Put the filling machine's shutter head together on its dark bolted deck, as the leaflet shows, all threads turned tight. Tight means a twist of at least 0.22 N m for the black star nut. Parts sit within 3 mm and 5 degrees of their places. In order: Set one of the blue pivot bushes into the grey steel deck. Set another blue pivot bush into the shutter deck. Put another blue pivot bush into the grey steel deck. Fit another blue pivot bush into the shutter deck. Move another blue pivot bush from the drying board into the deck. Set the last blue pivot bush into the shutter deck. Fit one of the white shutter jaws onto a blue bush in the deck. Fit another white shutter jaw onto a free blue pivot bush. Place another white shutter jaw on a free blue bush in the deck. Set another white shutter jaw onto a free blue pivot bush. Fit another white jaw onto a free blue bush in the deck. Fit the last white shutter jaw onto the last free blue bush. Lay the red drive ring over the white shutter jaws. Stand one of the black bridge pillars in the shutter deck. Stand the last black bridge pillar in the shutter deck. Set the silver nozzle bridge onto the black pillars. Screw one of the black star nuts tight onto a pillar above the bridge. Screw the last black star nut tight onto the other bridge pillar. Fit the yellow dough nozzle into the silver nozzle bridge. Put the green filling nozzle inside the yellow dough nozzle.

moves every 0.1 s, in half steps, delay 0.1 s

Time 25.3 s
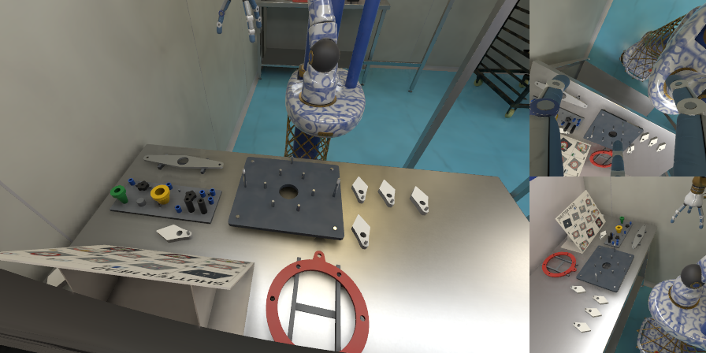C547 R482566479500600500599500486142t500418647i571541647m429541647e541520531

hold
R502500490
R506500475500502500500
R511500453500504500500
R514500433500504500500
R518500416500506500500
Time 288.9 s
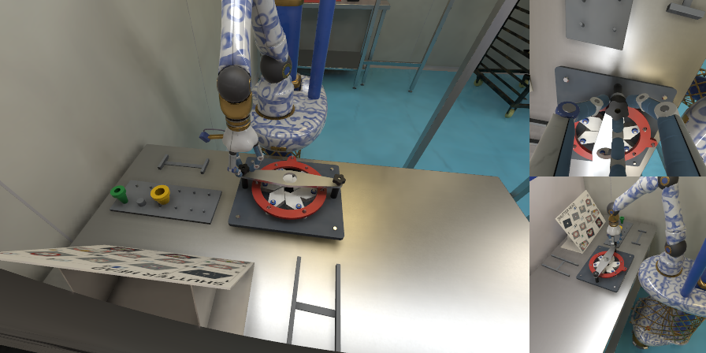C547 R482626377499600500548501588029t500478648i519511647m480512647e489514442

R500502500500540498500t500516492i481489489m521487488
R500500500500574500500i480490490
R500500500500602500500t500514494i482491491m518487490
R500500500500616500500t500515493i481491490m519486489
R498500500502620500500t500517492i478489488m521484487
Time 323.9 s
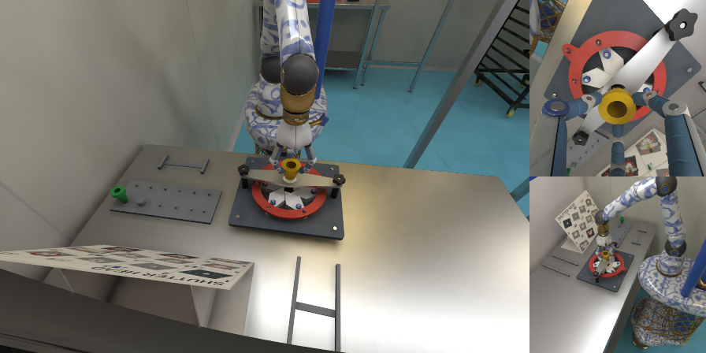C547 R516619371500600500498500400048t500467646i527516646m473516646e509512440

R499510498
R500510500
R500510500
R500510500
R500512500
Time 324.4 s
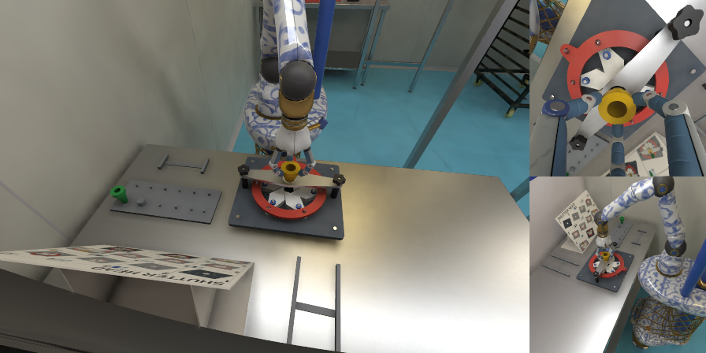C547 R515621371501600502498502400048t500467646i527516646m473516646e508513437

R500512500
R500510500
R500510500
R500512500
R500512500i486494495m512492495
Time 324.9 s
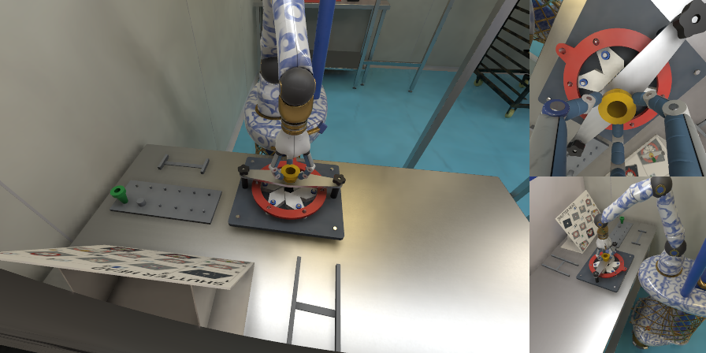C547 R515624371501600502498502400048t500467646i527516646m473516646e508514436

R500512502
R500510502
R500510500
R500510498
R500512500
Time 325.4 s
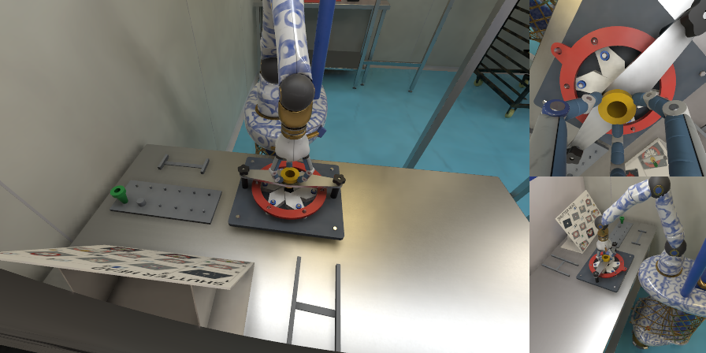C547 R515628371501600502498502400048t500467646i527516646m473515646e508515434

R500510500
R500498500
hold
Ri488493496m513494496
hold
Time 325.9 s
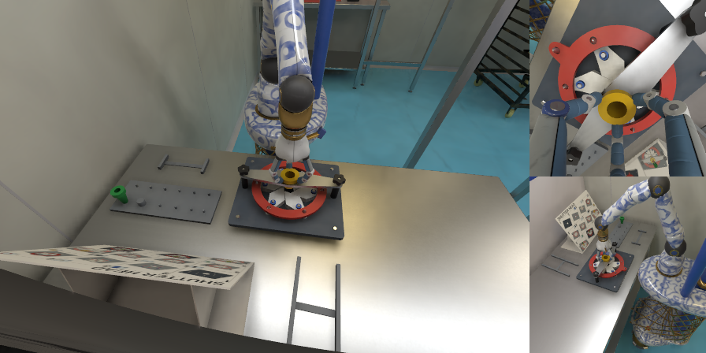C547 R515628371501600502498502400047t500467646i526516646m473515645e508515433

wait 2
Rt500505499i493496498m507496498
R500498500t500501500i499500500m501499500
Rt500499500i501500500m499500500
R500498500t500499500i501501500m499501500
R500498500t500498500i501501500m498501500
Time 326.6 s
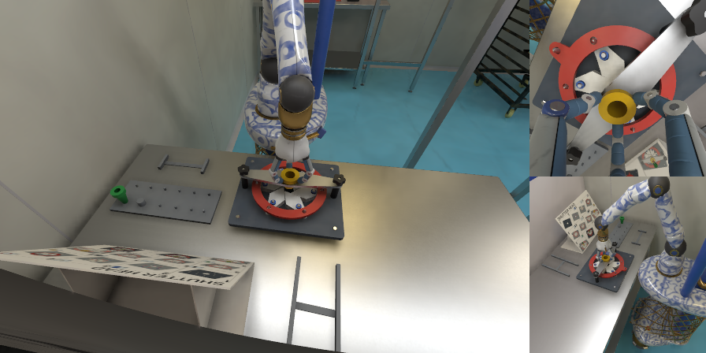C547 R515628371501600502498502400050t500466646i528517646m472516646e508515433

R500494500t500497500i502501500m498501500
R500482500i502501500m498501500
R494470501500502500500t500498500i503502500m497502500
R471466499500510500500i503502500
R442468501500520500500t500499500m498501500
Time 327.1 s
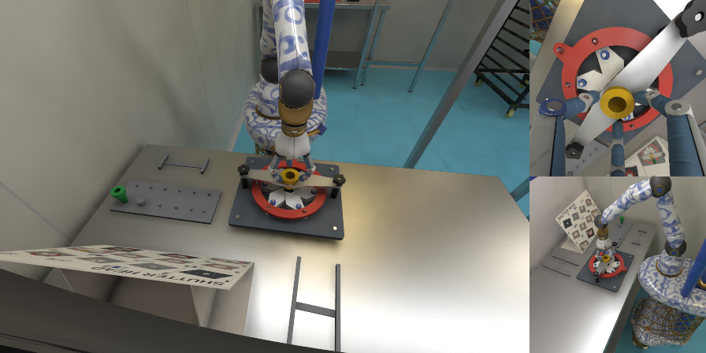C547 R515624371501600502497502400057t500462646i531518646m469518646e508514435

R412476500500532500500
R392484497500538502500i501500500
R384490497500540502500m499500500
R383494499501540502500
R383496499501542502500
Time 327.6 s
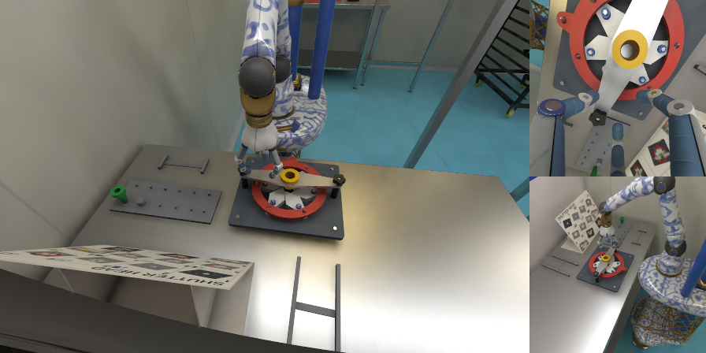C547 R492619371501600501470501405061t500461646i533519646m467519646e503513438

R383500499500542502500
R383504499500540502500
R384508497500540502500
R384512497500540502500
R383514499500540502500
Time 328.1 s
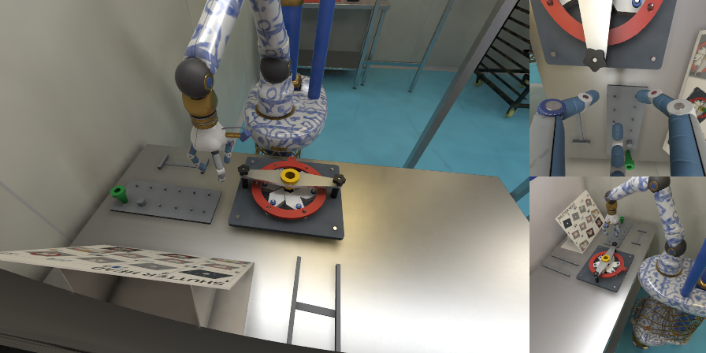C547 R461619370501600501437502423061t500461646i533519646m467519646e494517432

R383514499500540502500
R383514499500542502500
R385514498498542501500
R385514499498540501500
R383514499500540502500
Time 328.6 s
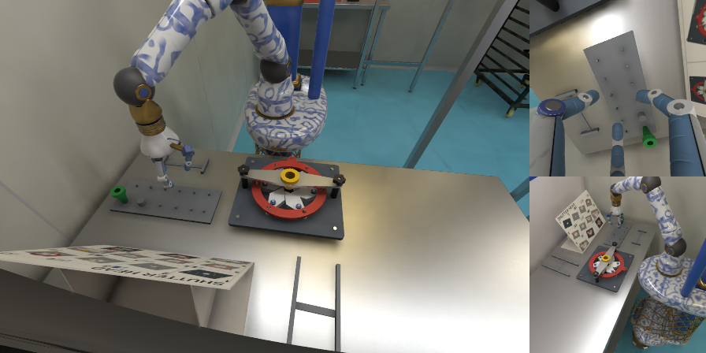C547 R431623370501600501413502451061t500461646i533519646m467519646e481526424

R384514497500540502500
R384516497500540502500
R387514498498540501500
R398514498498536501500
R414514498500530502500
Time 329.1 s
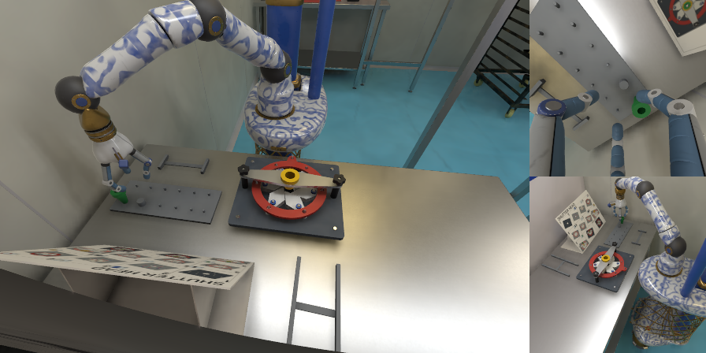C547 R400626370501600501401501486061t500461646i533519646m467519646e463544417

R443520499500520502500
R467524498500510502500
R485520501500504502500
R496514499
hold
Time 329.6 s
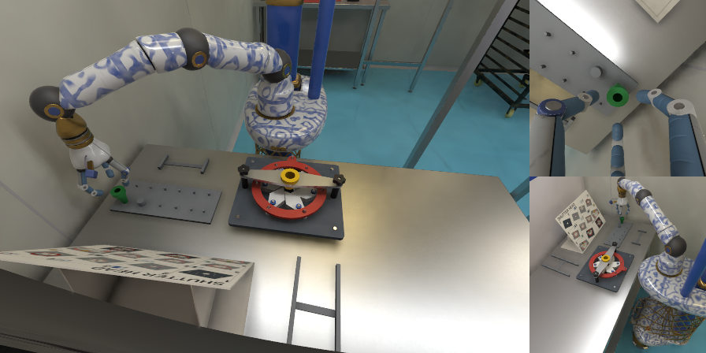C547 R386631370501600501400501502061t500461646i533519646m467519646e453559415

hold
hold
R500500500
R500502500t500502500i498499500m502499500
R502514500
R501526502t500506499i493496498m507496499
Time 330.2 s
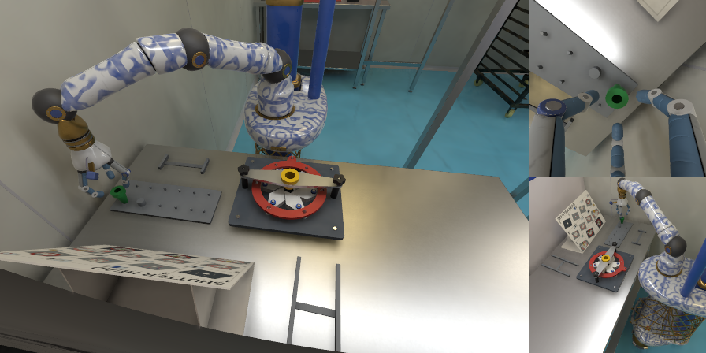C547 R386632370500600500400500502060t500462646i533519646m467519646e453559415

R501530502t500500501i499500500m500500501
R502526500t500504499i495497499m505498499
R502518500t500500501i501501501m499501501
R500510500
R500504500i502501501
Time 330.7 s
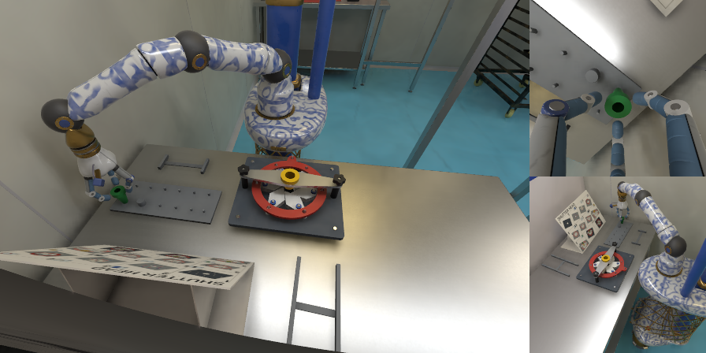C547 R387639370500600500400500502050t500466646i528517646m471517646e453560415

R500502500
Rt500500499
hold
Rt500504500i498498500m503498500
Rt500510500i493496500m508495500
Rt500504500i497499500m502499500
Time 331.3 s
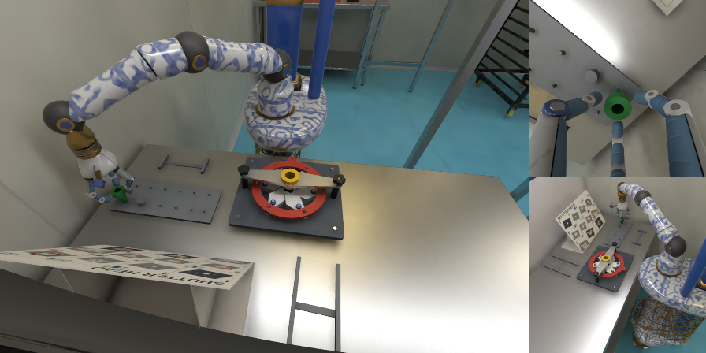C547 R387639370500600500400500502050t500468647i529517647m471517647e453560414

Rt500504499i493496498m507496498
Rt500502500i498499500m502499500
Rt500504500i496498500m504498500
Rt500504501i497498501m503498501
Rt500501500i500499500m501499500
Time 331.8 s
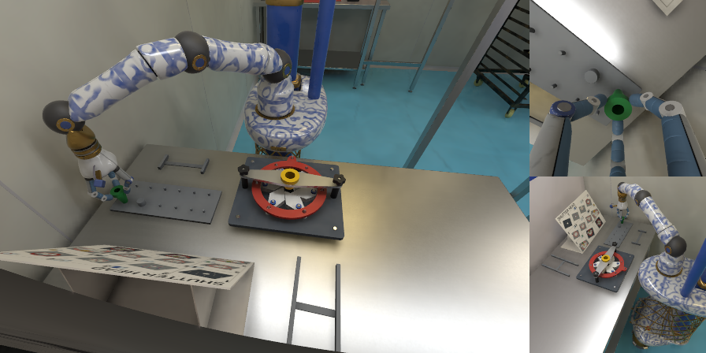C547 R387639370500600500400500502036t500474647i523514647m478513647e453560414

Rt500504498i495496497m506497497
Rt500508496i489493495m511494495
R500498500t500511496i486492494m513492494
R500482500
R504464501t500510496
R524454502i488493495
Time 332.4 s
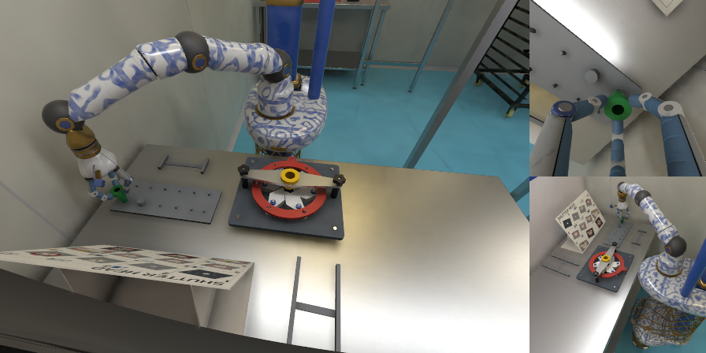C547 R387638370500600500400500502034t500475646i522513646m479512646e453560415

R551452502
R582456501
R605462500
R617464501
R619466501
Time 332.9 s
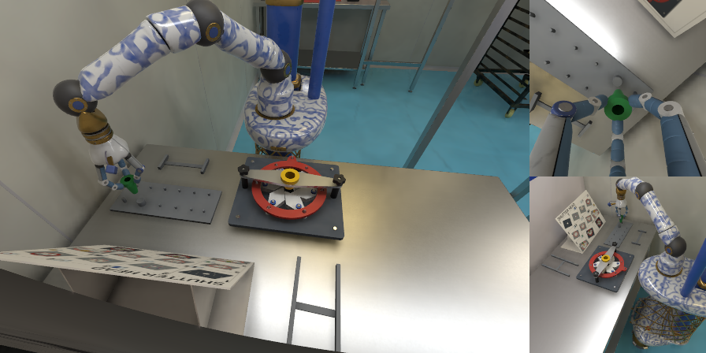C547 R402627370500600500400500502033t500475646i522513646m479512646e466542416

R617466501
R617466501
R617466501
R617466501
R617468501
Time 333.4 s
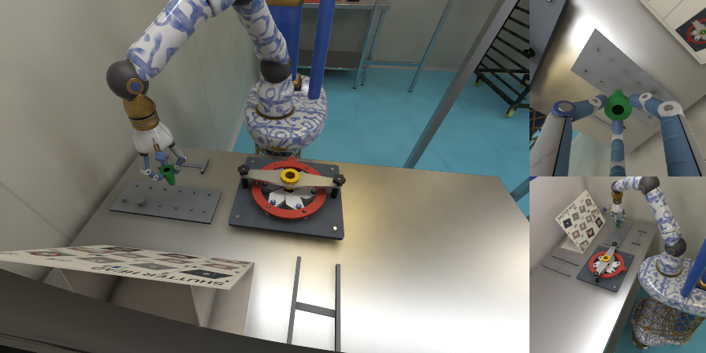C547 R433619371500600499400500502033t500475646i522513646m479512646e486524424

R617468501
R617466501
R617466501
R617468501
R617472501502500500500
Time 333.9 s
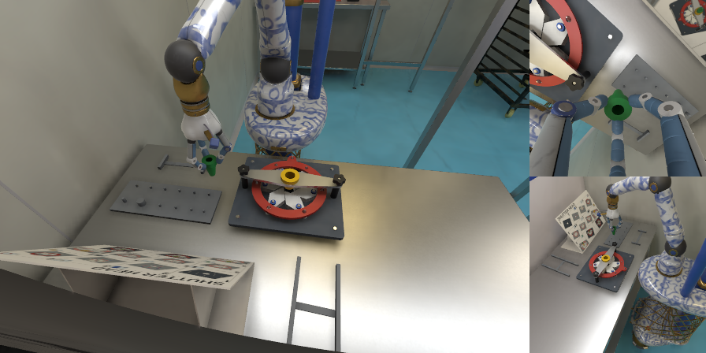C547 R464610371500600499400500502033t500475646i522513646m479512646e501515436

R619484501
R621496502
R621504502
R617508501
R604508502
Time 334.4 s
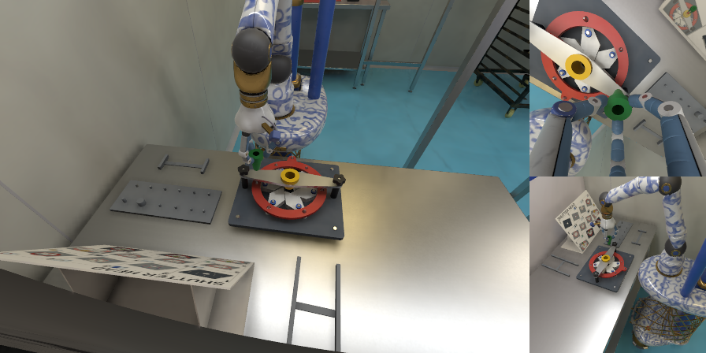C547 R495607371499600500400499502033t500475646i522513646m479512646e509511444

R586510502
R559516502i489492494m513494494
R535522500
R515518499
R504512499
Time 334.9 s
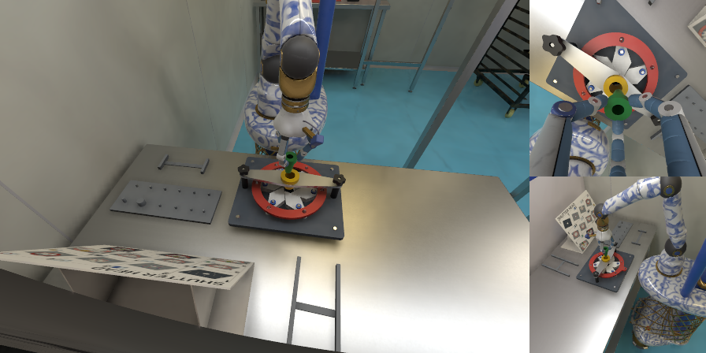C547 R515611371499600500400499503033t500475646i522513646m479513646e513511444

R500506500
Ri487493495m511493495
hold
hold
R500502500499500498500
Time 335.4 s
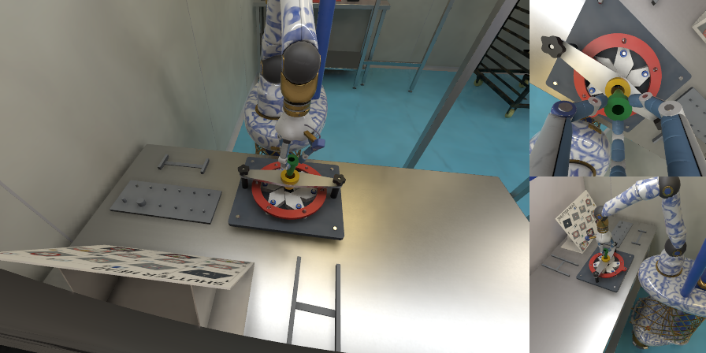C547 R515613371500600500400500502033t500476646i522513646m479513646e513512443

R500502500499500496500
R500504500499500496500
R500508500
R500512500
R500512502
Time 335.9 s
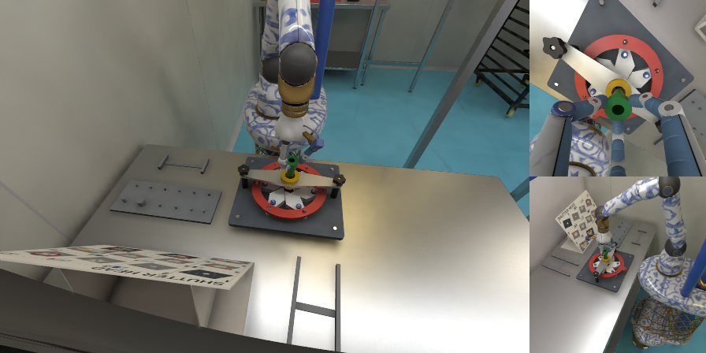C547 R516614371502600499400502502033t500475646i522513646m479512646e513512443

R500510502
R500510500
R500512498
R500512500
R500510500
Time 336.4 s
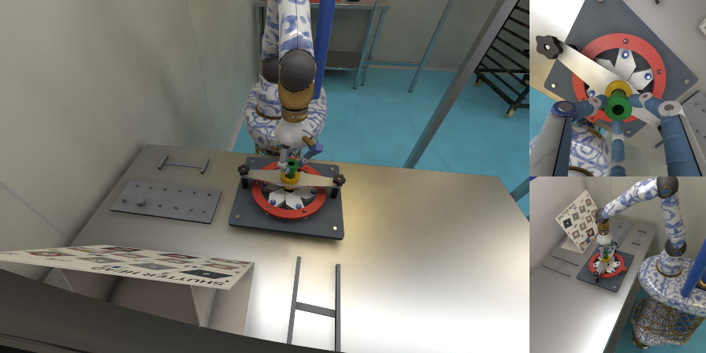C547 R516617371502600499400502502033t500475646i522513646m479512646e513512441

R498510500
R498512500
R500512502
R500510502
R500510500
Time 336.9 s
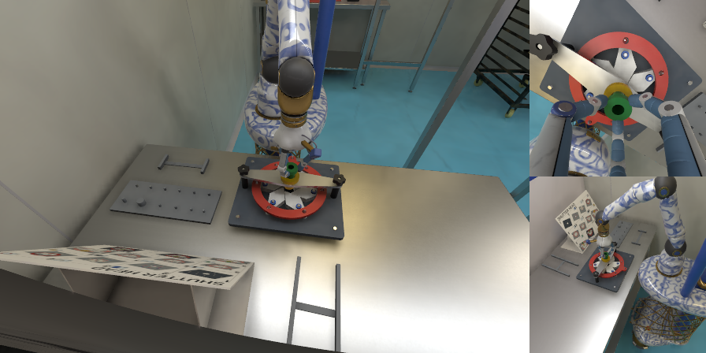C547 R515620371502600499400502503033t500475646i522513646m479512646e513513439

R500512498
R500512500
R500510500
R500510500
R500512500t500510496m511492495
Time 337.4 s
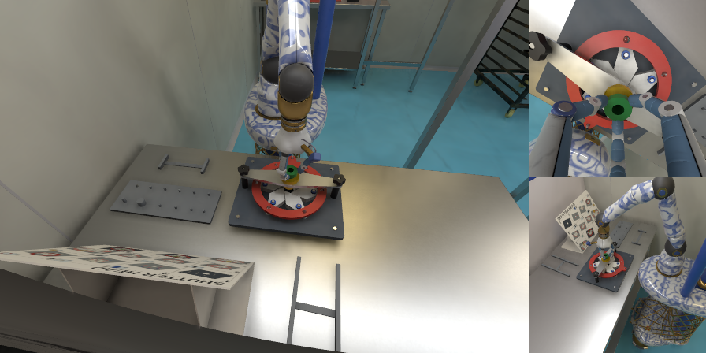C547 R516623371502600499400502502033t500476646i522513646m479512646e514513438

R500512500
R500510502
R500500500
hold
hold
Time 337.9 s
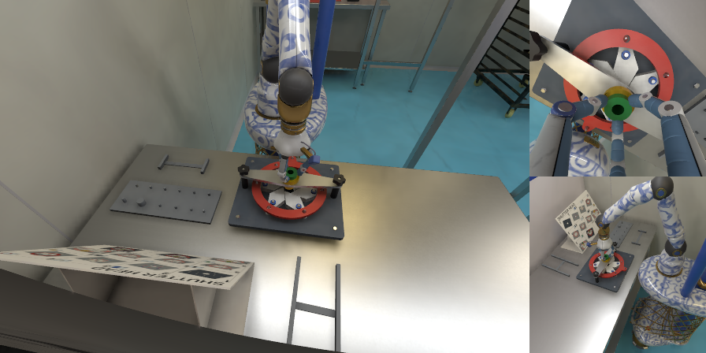C547 R516625371502600499400502502033t500475646i522513646m479512646e514514437

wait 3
R500498500t500509496i490494496m510494496
Rt500504499i496497499m504497499
R500498500t500499500i501500500m499500500
Rt500499500i501500500m499500500
R500498500t500498500i501501500m499501500
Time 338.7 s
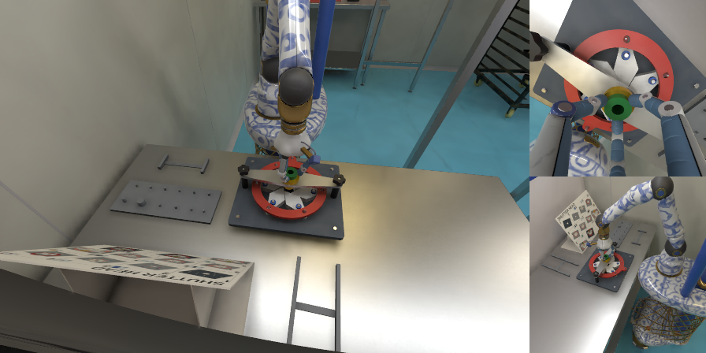C547 R516625371502600499400502502035t500474646i523513646m478512646e514514437

R500496500t500498500i502501500m499501500
R500488500t500496500i504502500m496502500
R500478500t500490500i509505500m491505500
R500464500t500489500i509505500m490506500
R499452498
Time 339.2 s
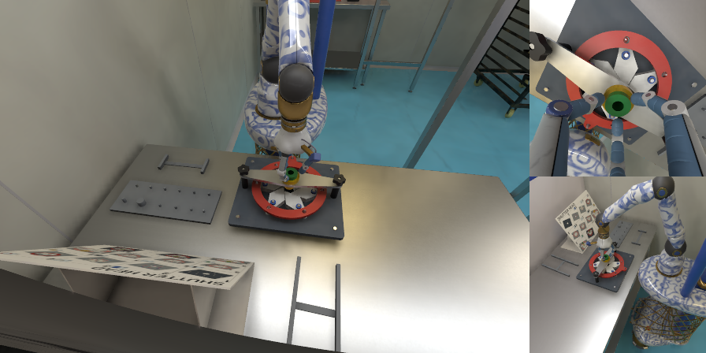C547 R516622371502600499400502502047t500468647i528516646m473515646e514513438

R497438487
R497434479
R496442472m499501500
R496456472
R497470477
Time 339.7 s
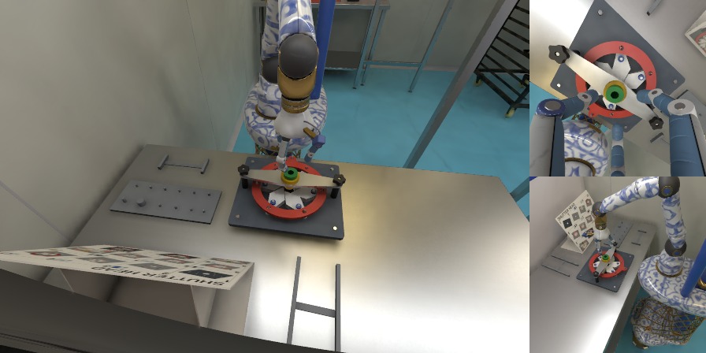C547 R515607367502600499400502502063t500460647i534520646m466520646e513512442

R500478484
R500488492
hold
hold
hold
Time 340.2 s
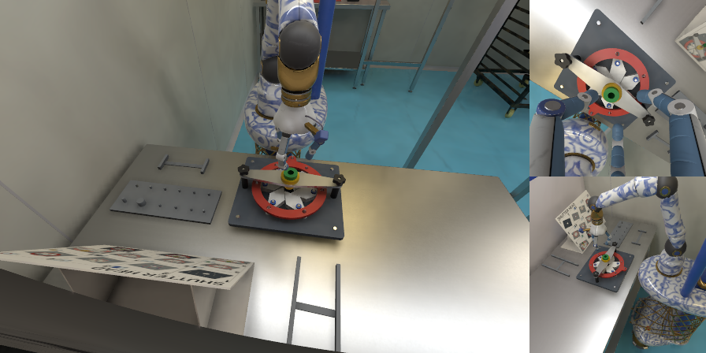C547 R515602364502600499400502503063t500460647i534520646m466520646e513512441

hold
hold
hold
hold
hold
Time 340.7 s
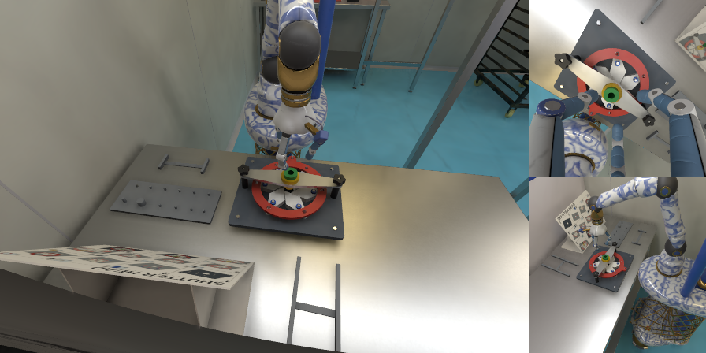C547 R515603364502600499400502502063t500460647i534520646m466520646e513512441

hold
hold
hold
hold
hold
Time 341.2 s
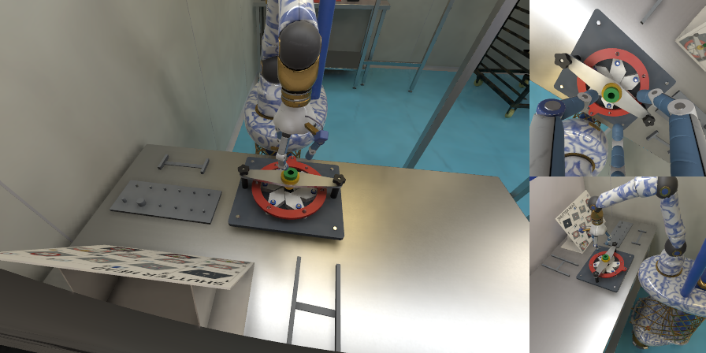C547 R515603364502600499400502503063t500460647i534520646m466520646e513512441

done
